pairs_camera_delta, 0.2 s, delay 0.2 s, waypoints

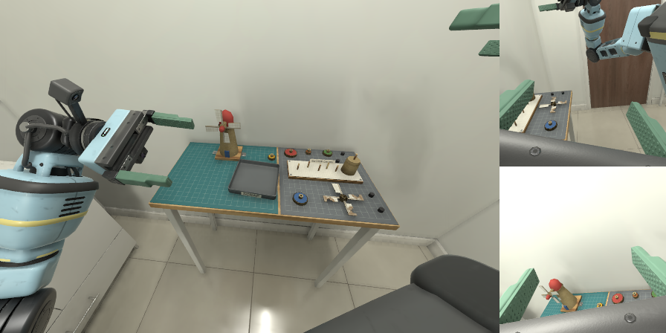R 341 -192 244, -33 -56 76, 91 2 41, 110. L -126 -30 284, 99 13 -4, -13 86 -50, 110. Head -17 41. Camera 462, 0 -75 -66

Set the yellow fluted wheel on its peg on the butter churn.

R: position x=+0 y=-8 z=+35 rotation rx=-4.7 ry=-2.6 rz=+1.3 | L: position x=+0 y=+0 z=+0 | head pan=-0.1 tilt=+0.0
